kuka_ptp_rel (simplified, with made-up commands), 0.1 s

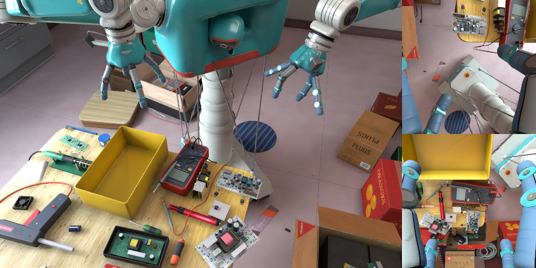R joints 35 106 -7 131 118 -97 -42, 291 -385 312, 0 0 -100, 0 100 0, 126, tips 0 -73 123, 72 0 123, 0 72 123, -72 0 123. L joints 95 37 -70 98 -82 67 -7, 444 -32 262, 5 -44 -89, 3 -89 45, 79, tips 0 50 124, 96 0 108, 0 -42 124, -96 0 108. Torso joints 359. Camera 884 -478 725, -64 29 -71, 43 90 -3

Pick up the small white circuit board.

R: PTP_REL {A1 0.06, A2 -0.05, A3 -0.01, A4 0.02, A5 0.00, A6 -0.05, A7 0.05}
L: PTP_REL {A1 -3.82, A2 1.21, A3 0.42, A4 1.55, A5 -2.12, A6 -4.79, A7 -0.70}
L: GRIP(60.7)
L: SET_thumb({thumb_x 0.0, thumb_y -2.5, thumb_z 0.0})
L: SET_middle({middle_x 0.0, middle_y 3.2, middle_z 0.0})
